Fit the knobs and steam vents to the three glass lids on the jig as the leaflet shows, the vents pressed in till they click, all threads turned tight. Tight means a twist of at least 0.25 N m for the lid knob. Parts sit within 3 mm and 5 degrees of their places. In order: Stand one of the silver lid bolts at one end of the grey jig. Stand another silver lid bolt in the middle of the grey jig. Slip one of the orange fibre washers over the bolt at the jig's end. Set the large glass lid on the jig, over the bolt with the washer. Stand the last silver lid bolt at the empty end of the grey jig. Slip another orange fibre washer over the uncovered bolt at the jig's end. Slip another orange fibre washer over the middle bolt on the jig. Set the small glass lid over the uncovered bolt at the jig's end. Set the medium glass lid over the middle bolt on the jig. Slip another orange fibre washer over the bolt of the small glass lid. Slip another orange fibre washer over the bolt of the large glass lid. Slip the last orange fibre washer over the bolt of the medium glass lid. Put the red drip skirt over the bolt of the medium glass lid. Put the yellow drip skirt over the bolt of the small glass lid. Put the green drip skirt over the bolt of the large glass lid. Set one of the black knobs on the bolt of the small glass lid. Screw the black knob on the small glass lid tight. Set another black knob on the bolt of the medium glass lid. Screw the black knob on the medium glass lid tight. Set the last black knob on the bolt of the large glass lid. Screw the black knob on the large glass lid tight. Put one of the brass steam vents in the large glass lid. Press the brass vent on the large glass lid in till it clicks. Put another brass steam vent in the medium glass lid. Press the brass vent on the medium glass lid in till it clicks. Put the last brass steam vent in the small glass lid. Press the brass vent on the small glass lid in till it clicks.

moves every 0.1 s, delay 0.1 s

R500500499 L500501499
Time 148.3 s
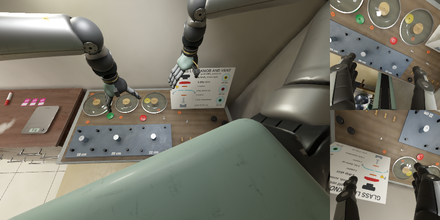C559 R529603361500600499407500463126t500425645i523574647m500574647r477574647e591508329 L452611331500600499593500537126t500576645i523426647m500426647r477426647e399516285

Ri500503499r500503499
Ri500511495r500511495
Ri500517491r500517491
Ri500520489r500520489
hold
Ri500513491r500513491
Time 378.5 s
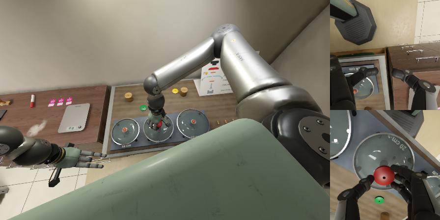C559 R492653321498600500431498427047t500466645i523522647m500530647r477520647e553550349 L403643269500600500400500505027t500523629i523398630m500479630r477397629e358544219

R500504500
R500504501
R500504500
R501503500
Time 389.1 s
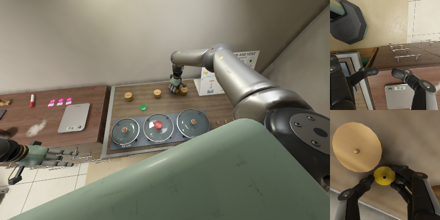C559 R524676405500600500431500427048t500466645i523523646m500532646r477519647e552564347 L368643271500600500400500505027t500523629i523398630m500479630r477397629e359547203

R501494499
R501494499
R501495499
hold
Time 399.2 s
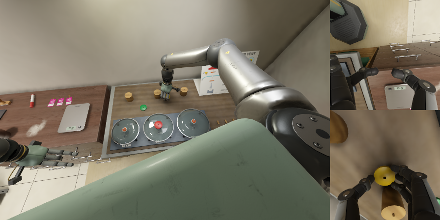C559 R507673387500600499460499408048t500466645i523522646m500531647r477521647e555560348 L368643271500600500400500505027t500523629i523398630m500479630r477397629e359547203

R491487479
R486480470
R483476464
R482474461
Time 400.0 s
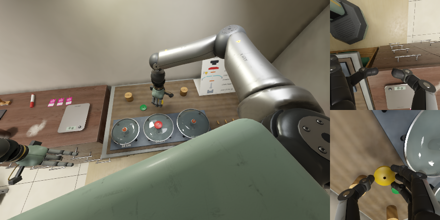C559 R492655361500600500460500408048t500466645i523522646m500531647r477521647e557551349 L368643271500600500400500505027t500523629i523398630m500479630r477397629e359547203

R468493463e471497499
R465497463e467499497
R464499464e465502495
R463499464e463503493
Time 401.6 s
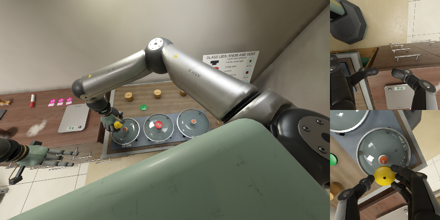C558 R432650318500600499460499408048t500466645i523522646m500531647r477521647e500550330 L369644271500600500400500505027t500523629i523398630m500479630r477397629e359547204

R502503500
hold
hold
R501500500
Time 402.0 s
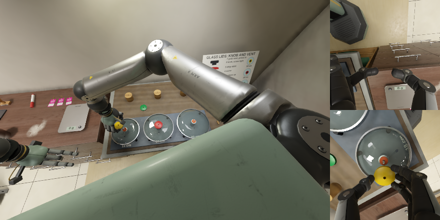C559 R432651318499600499460499408048t500466645i523522646m500531647r477521647e500551329 L369643271500600500400500505027t500523629i523398630m500479630r477397629e359547204

hold
hold
hold
R503501498
R506501497
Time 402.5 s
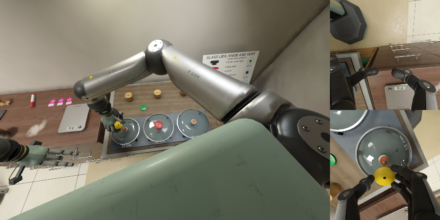C559 R432651318499600499460499408048t500466645i523522646m500531647r477521647e500551330 L369643271500600500400500505027t500523629i523398630m500479630r477397629e359547204

R508502497
R509503497
R510503496
R510503495
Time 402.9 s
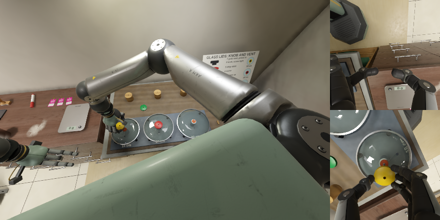C559 R435652317499600499460499408048t500466645i523522646m500531647r477521647e502552331 L369643271500600500400500505027t500523629i523398630m500479630r477397629e359547204

R510503496
R510503496501500499500
R506503497
R502504499500500500500
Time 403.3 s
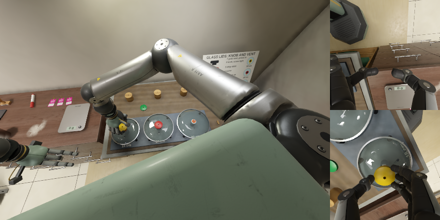C559 R438653315500600500460499408048t500466645i523522646m500531647r477521647e504552333 L368643271500600500400500505027t500523629i523398630m500479630r477397629e359547204

R500504500
R500503500
R500503500
R501503500
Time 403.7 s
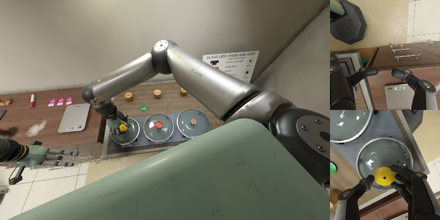C559 R438654315500600499460499408048t500466645i523522646m500531647r477521647e504553332 L368643271500600500400500505027t500523629i523398630m500479630r477397629e359547204

R501503500
R501502500
hold
hold
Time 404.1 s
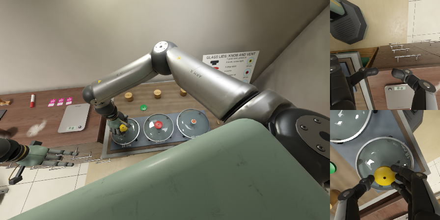C559 R438655315500600499460499408048t500466645i523522646m500531647r477521647e504554332 L368643271500600500400500505027t500523629i523398630m500479630r477397629e359547204

R502504499
R502507500
R502508500
R501507499
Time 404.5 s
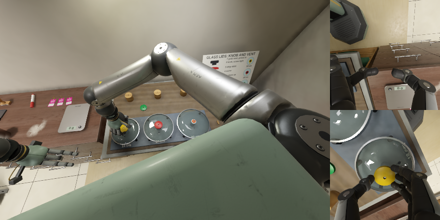C559 R438657315500600499460499408048t500466645i523522646m500531647r477521647e504555332 L368643271500600500400500505027t500523629i523398630m500479630r477397629e359547204

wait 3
Ri500499500m500498499
Rt500502500m500499500r500499500
Rt500499500i500501500m500501500r500501500
hold
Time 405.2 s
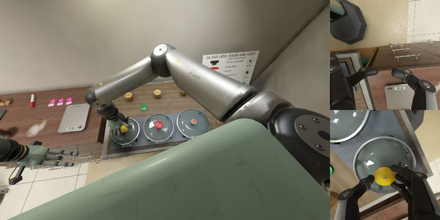C559 R438658315500600500460499408048t500466645i523522646m500532647r477521647e503556332 L368643271500600500400500505027t500523629i523398630m500479630r477397629e359547204

Rt500499500i500501500m500501500r500501500
Rt500499500i500501500m500502500r500501500
Rt500498500i500502500m500502500r500502500
Rt500494500i500506500m500506500r500506500
Rt500492500i500512500m500507500r500511500
Rt500494500i500513500r500513500
Rt500498500m500502500r500511500
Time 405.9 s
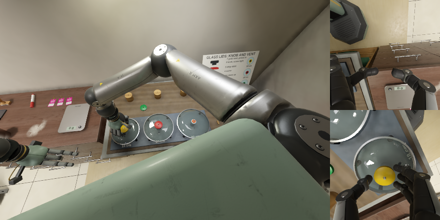C559 R438658315500600500460499408060t500460645i523530647m500538647r477529647e503556332 L368643271500600500400500505027t500523629i523398630m500479630r477397629e359547204

Rm500499500r500507499
Rt500502500
hold
R501501500
hold
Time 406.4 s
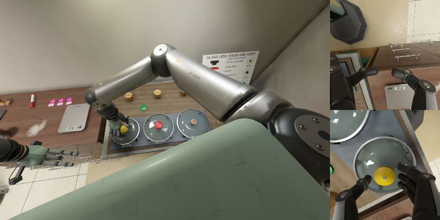C559 R438658315500600500460499408061t500460645i523537646m500538647r477538646e503556332 L368643271500600500400500505027t500523629i523398630m500479630r477397629e359547204

hold
R502499499
R502494499
R502489501
R506485510
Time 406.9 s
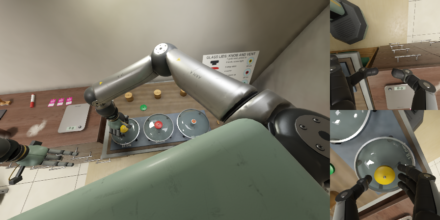C559 R439657315500600499460499408060t500460645i523537646m500538647r477538646e504555332 L368643271500600500400500505027t500523629i523398630m500479630r477397629e359547204

R510483521
R516487534
R521494543e522489515
R523502547e522494514
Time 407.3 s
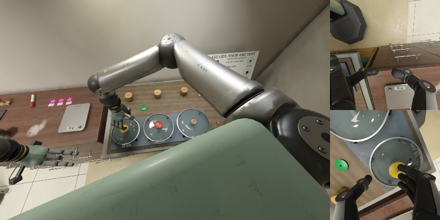C559 R444651326500600499460499408060t500460645i523537646m500538647r477538646e509551336 L369643271500600500400500505027t500523629i523398630m500479630r477397629e359547204

R523509547e520498511
R522515546501500500500
R520517543
R519521539
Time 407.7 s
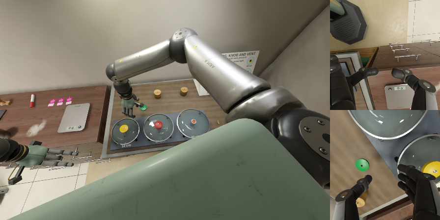C559 R453655347500600500460500408060t500460645i523537646m500538647r477538646e518549341 L368643271500600500400500505027t500523629i523398630m500479630r477397629e359547203

R518523535
R515525530
R513524526
R508520515
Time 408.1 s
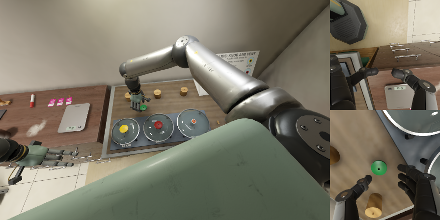C559 R460665362500600500460500408060t500460645i523537646m500538647r477538646e521555342 L368643271500600500400500505027t500523629i523398630m500479630r477397629e359547203

R503514504
R501507499
R501502499
hold
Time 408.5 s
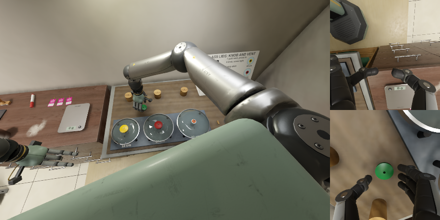C559 R461670364500600500460500408060t500460645i523537646m500538647r477538646e521559341 L368643271500600500400500505027t500523629i523398630m500479630r477397629e359547203

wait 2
R501504499
R501508499
R502510499
R502509499
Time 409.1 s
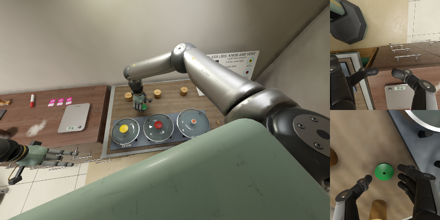C559 R461671364500600500460500408060t500460645i523537646m500538647r477538646e520560341 L368643271500600500400500505027t500523629i523398630m500479630r477397629e359547203

hold
R501502500
hold
hold
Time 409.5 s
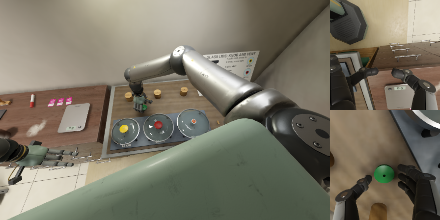C559 R461673364500600500460500408060t500460645i523537646m500538647r477538646e520562341 L368643271500600500400500505027t500523629i523398630m500479630r477397629e359547203

hold
R501502500
R501504500
R501505500
R502505500
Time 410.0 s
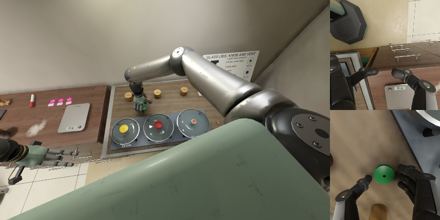C559 R461674364500600500460500408060t500460645i523537646m500538647r477538646e520562340 L368643271500600500400500505027t500523629i523398630m500479630r477397629e359547203

R502504500
R501503499
hold
hold
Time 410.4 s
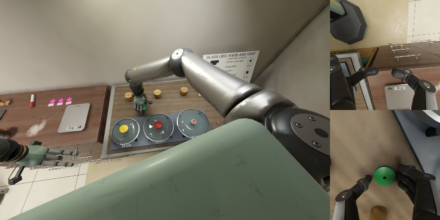C559 R461676364500600500460500408060t500460645i523537646m500538646r477538646e519564340 L368643271500600500400500505027t500523629i523398630m500479630r477397629e359547203

hold
R501501500
Ri500501500
R501502500500500500500
Rt500501499i500499500m500499500r500499500
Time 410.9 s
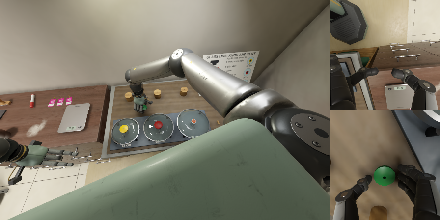C559 R461676364500600500460500408060t500460645i523537646m500538646r477538646e519564340 L368643271500600500400500505027t500523629i523398630m500479630r477397629e359547203

Rt500505499i500495500m500495500r500495500
Rt500505500
R502502500t500505500r500495500
R502502500500500500500t500505500i500495500m500495500r500495500
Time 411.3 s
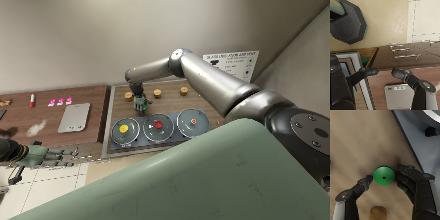C559 R461676364500600499460499408055t500463645i523535646m500536646r477535646e519564340 L368643271500600500400500505027t500523629i523398630m500479630r477397629e359547204

Rt500505500i500495500m500495500r500495500
Rm500495500r500495500
Rt500505500i500496500m500495500r500495500
Rt500499500i500495500m500500501r500495500
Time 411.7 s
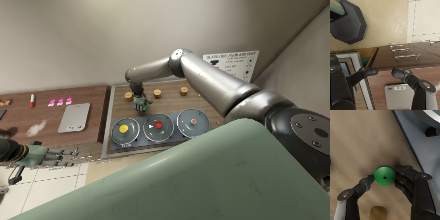C559 R461676364500600499460499408048t500466645i523530646m500532646r477530646e519564340 L368643271500600500400500505027t500523629i523398630m500479630r477397629e359547204

Rt500499500r500495500
Ri500496500r500495500
Ri500496500m500501500r500495500
Ri500496500r500496500
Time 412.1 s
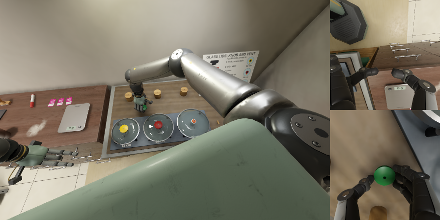C559 R461676364500600499460499408048t500466645i523525646m500531647r477524646e519564340 L368643271500600500400500505027t500523629i523398630m500479630r477397629e359547204

Ri500496500r500496500
Ri500501500r500495500
Ri500500501m500499500r500501500
Rt500504500i500499500m500498500r500499500
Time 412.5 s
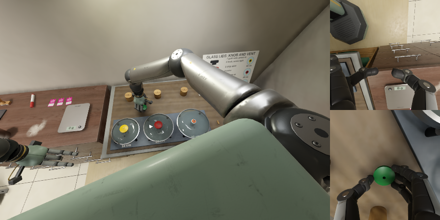C559 R461676364500600499460499408049t500465645i523523646m500531647r477520647e519564340 L368643271500600500400500505027t500523629i523398630m500479630r477397629e359547204

Rt500505500i500498500
Rt500505499
Rt500505499i500497499m500498499r500498499
Rr500497499
Rm500497499
Rm500497500
hold
R501501500
R501499500
R501496500
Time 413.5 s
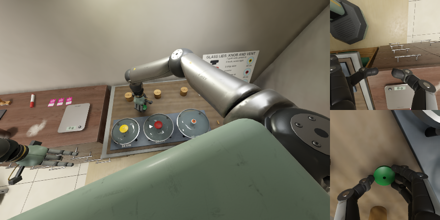C559 R461676364500600499460499408047t500466645i523523646m500530646r477521646e519564340 L368643271500600500400500505027t500523629i523398630m500479630r477397629e359547204

R502494500
R502494499
R501496499
hold
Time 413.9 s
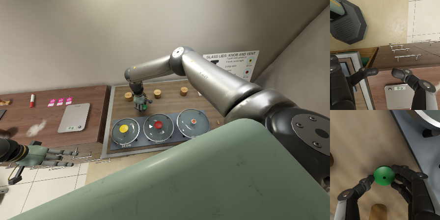C559 R461674364500600499460499408047t500466645i523523646m500530647r477520646e520562340 L368643271500600500400500505027t500523629i523398630m500479630r477397629e359547203

hold
hold
R511492495
R523483491
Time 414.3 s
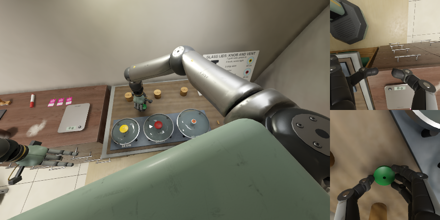C559 R461673364500600499460499408047t500466645i523523646m500530647r477520646e520562340 L368643271500600500400500505027t500523629i523398630m500479630r477397629e359547203

R533475488e541475516
R539471484e543472515
R542469483
R543472482
